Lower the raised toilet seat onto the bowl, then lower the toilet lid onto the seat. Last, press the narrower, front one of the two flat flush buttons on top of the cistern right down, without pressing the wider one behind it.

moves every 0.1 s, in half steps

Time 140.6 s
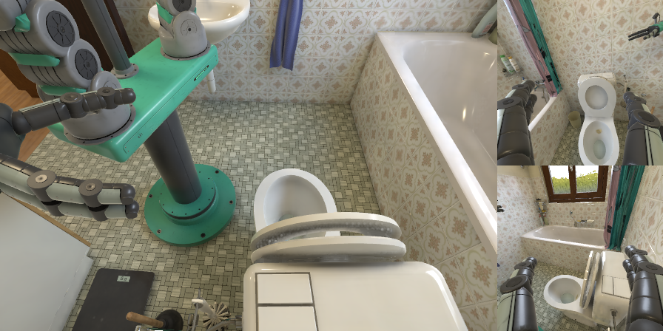C553 R466545291593523527528500404126t500425646i512574647m488574647e396480311 L529543437524514404405524480126t500575645i512426647m488426647e472487519

hold
R506506501500502503500t500506500i500494500m500494500e495500504
R517516502498504507500t500512500i500489500m500489500e489498506
R531528506496506511500t500511500i500489500m500489500e500498513
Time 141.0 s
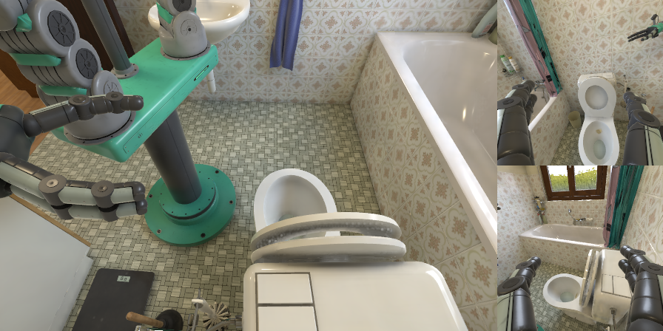C553 R468547291593526526527500404114t500434646i512565647m488565647e395480311 L529543437524514404405524480126t500575645i512426647m488426647e472487519

R543540509494508515500t500509499i500490499m500490499e525498521
R557552511492512522500t500507500i500489500m500489500e549496533
R568564512490516529500t500506500i500489500m500489500e563494542
R576572512489518531500t500506500i500488500m500488500
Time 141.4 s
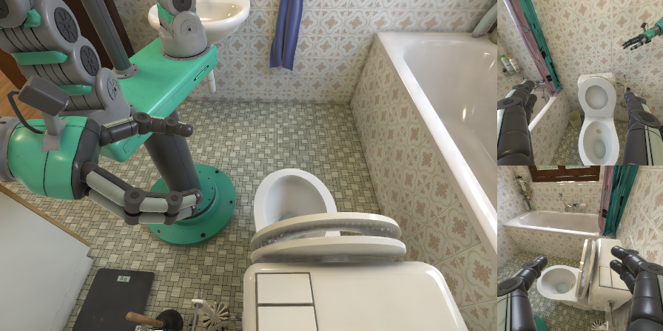C553 R480559293590541516519498402091t500443646i512552647m488552647e403480316 L529543437524514404405524480126t500575645i512426647m488426647e472487519

R577576513488520533500t500507500i500489500m500489500
R577576513486520534500t500507500i500489500m500489500
R574572516485520532500t500508500i500488500m500488500
R571572515486522531500t500508500i500488500m500488500e584506545
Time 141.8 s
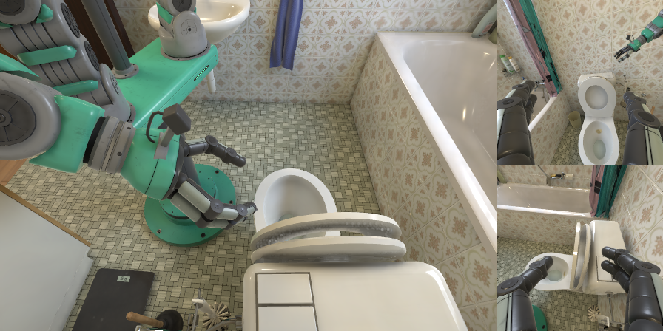C553 R496575295580559502507493401069t500452646i512538647m488538647e417481323 L529543437524514404405524480126t500575645i512426647m488426647e472487519

R568572515486522531500t500509500i500488500m500488500e603510556
R567570514485522532500t500509500i500489500m500489500e602512552
R566570512484524531500t500509500i500494500m500494500e599518544
R562572514484526531500t500512500i500495500m500495500e612524554
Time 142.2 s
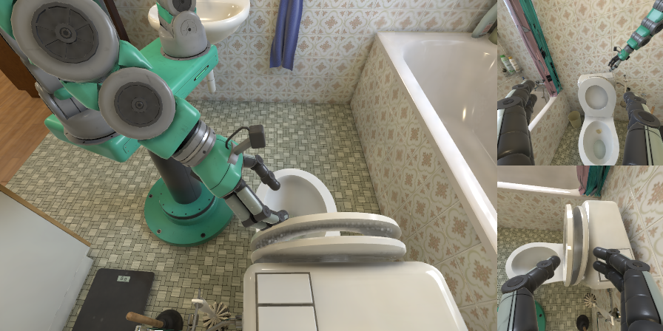C553 R507588297568572487496485401048t500462646i512527647m488527647e437484331 L529543437524514404405524480126t500575645i512426647m488426647e472487519

R557572514485526530500t500512500e628532575
R551564513487524528500t500503499i500496499m500496499e629538586
R541554511487522523500t500509497i500491498m500491498e609538580
R535544508488518520500t500502500i500499500m500499500e585534563
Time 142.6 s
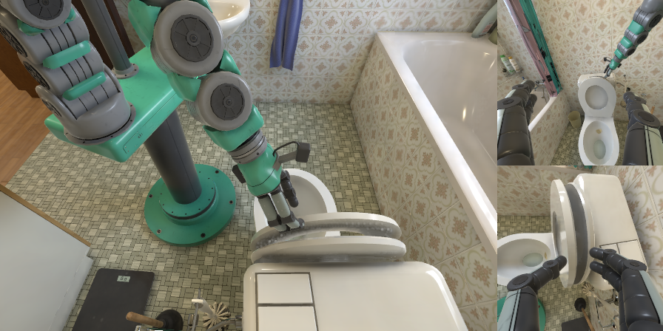C553 R517603299548582470484474405029t500474644i512520646m488520646e460491344 L529543437524514404405524479126t500575645i512426647m488426647e472487519

R525530506490514513500t500508499i500497499m500497499e560526544
R518520504492510509500t500500501i500505501m500505501e540518532
R507512502e523512520
Re511506511
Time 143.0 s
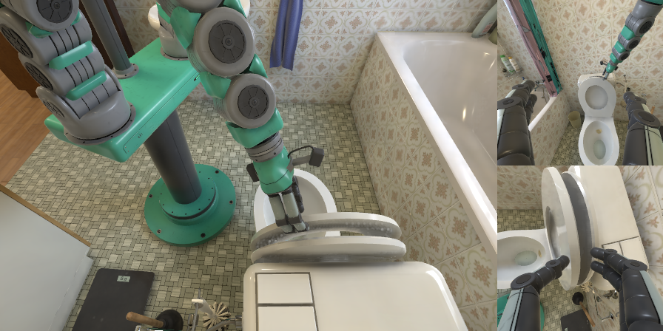C553 R520606299541584464480469407030t500475645i512523646m488523646e469495349 L529543437524514404405524480126t500575645i512426647m488426647e472487519

R501500502500502500500
R500500500
R500502500
R504512502
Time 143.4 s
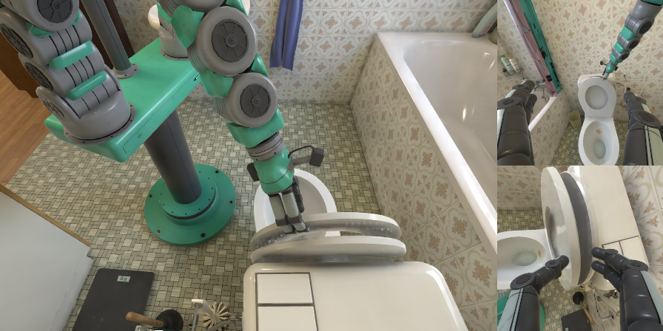C553 R520607299541584463479469407033t500475645i512525647m488525647e469495350 L529543437524514404405524480126t500575645i512426647m488426647e472487519

R508524504500498500500
R514532504
R515534503
R514528502e530532519
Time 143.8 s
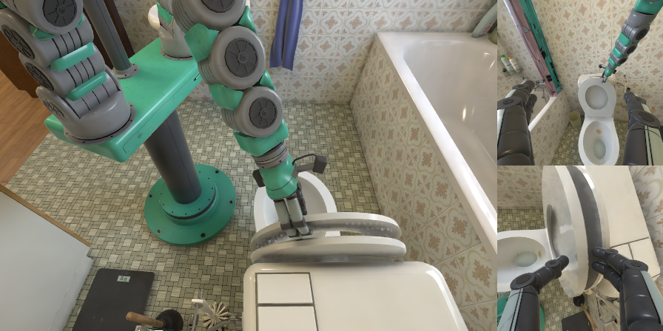C553 R523612300541584464480469407033t500475645i512525647m488525647e475500352 L529543437524514404405524480126t500575645i512426647m488426647e472487519

R511522504i500499500m500499500
R505512516499498498500t500501500
R503504533497496500500t500502500i500498500m500498500
R501500553494494502500t500503499i500497499m500497499
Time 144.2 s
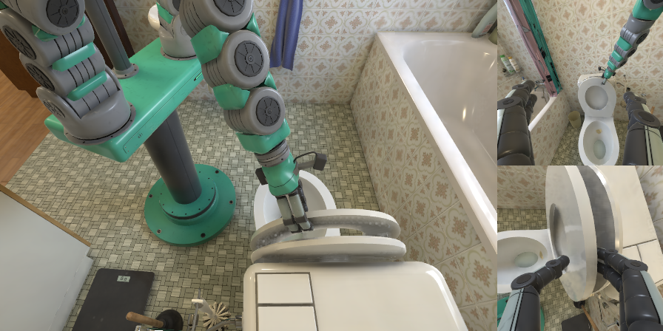C553 R524615305542583463482468407031t500476645i512524647m488524647e478504359 L529543437524514404405524480126t500575645i512426647m488426647e472487519

R499504570492492503500t500508498i500493498m500493498
R501508588491488502500t500514495i500488496m500488496
R503512604490486503500t500520491i500483494m500483494
R502518613488484504500t500513495i500488497m500489497
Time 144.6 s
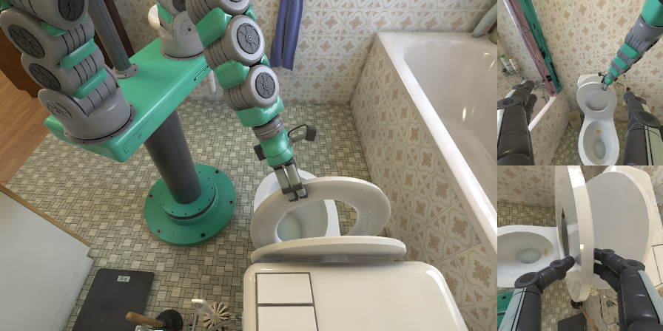C553 R524617323543581461490461409017t500484643i512518645m488517645e477510382 L529543437524514404405524480126t500575645i512426647m488426647e472487519

R502526616488484507500t500508497i500491498m500492498e483544633
R504532614487484510500t500508498i500493499m500494499e481546625
R504540614486482511500e481546612
R505548613486482511500t500508498m500496500e482548603
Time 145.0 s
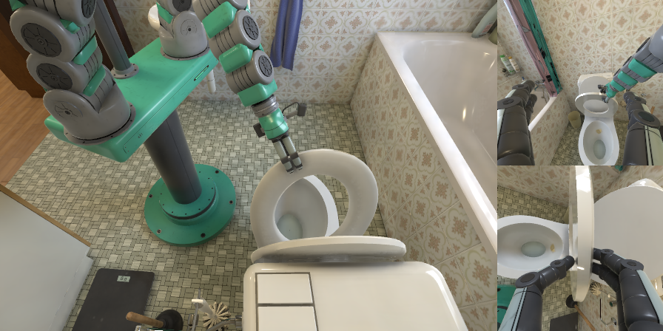C553 R525624346544579457503451413017t500483644i512518646m488516645e473520410 L529543437524514404405524480126t500575645i512426647m488426647e472487519

R506552610486482511500t500506499i500494499m500497500
R505558606487482513500t500504499i500495499m500498500
R505566603487482513500t500503499i500497499m500499500
R506572597487484513500t500501500i500499500m500500499
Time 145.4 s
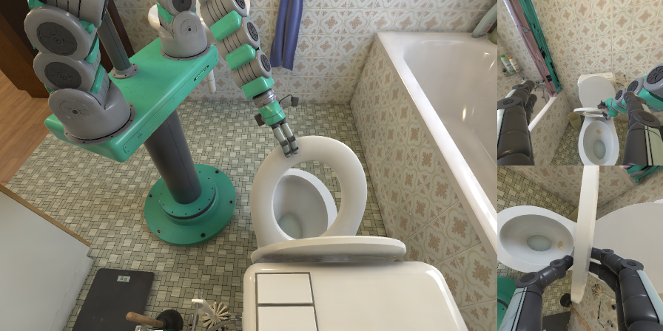C553 R525634365544578455516444418018t500482644i512518646m488516645e469532429 L529543437524514404405524480126t500575645i512426647m488426647e472487519

R504578592486484514500t500501499i500500499m500501500
R504582586487486516500t500500499i500501500m500502500
R503588582487486516500t500502499i500499500m500501500
R503590574488488514500t500501499i500501500m500502500
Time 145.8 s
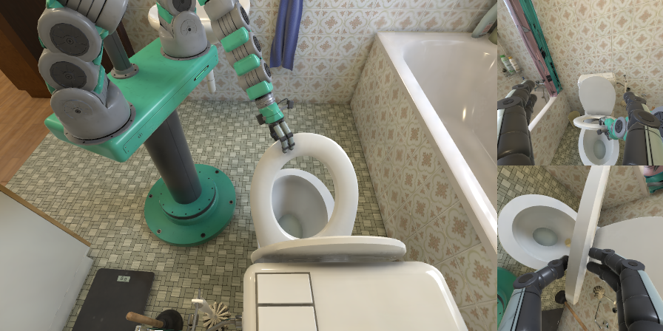C553 R526652385540577451531438428022t500479645i512520646m488517645e470545441 L529543437524514404405524480126t500575645i512426647m488426647e472487519

R504596573490488513500t500499499i500503500m500504500e525572531
R506598562489490511500t500500499e533574522
R505604558489490511500t500500499i500503500e536580513
R506606549491494512500t500498500i500504500m500505501
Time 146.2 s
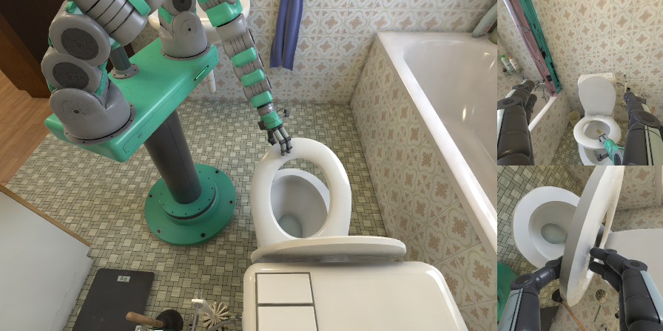C553 R526670396538576447539435435028t500476644i512522646m488520645e476561447 L529543437524514404405524479126t500575645i512426647m488426647e472487519

R505608542491496512500t500496500i500504500m500506501
R504606535493496511500t500494501i500505501m500507501
R502602532493496508500i500503501m500504501e544590475
R501596524495498507500t500494501i500505501m500506501e546588474
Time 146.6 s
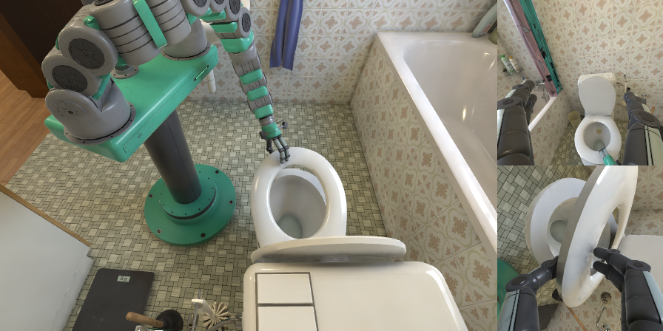C553 R527694405532574441546433441042t500468646i512528647m488527647e485579444 L529543437524514404405524479126t500575645i512426647m488426647e472487519

R505592519495498507500t500497500i500502500m500502500e547588478
R504582512495498507500t500496500i500504500m500504500e539582479
R503570508497498505500m500503500
R502552503497500505500i500503500
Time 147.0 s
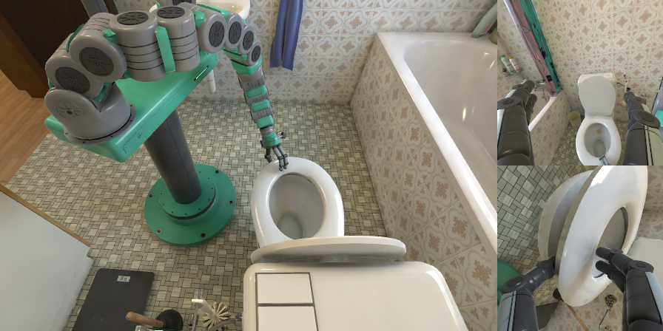C553 R527711408529573438550433444053t500461646i512531647m488531647e493597440 L529543437524514404405524479126t500575645i512426647m488426647e472487519

R501534507498498507500t500503500
R495524509t500505500
R497518512t500506499
R499516511500500500500t500506499
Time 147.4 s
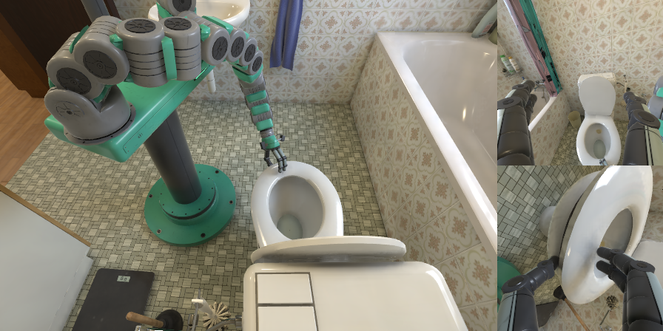C553 R526716410527573438552434445053t500462646i512533647m488532647e494604439 L529543437524514404405524480126t500575645i512426647m488426647e472487519

R498516507t500506499
R493516508t500506499
R490512516t500506499
R491506517t500506499
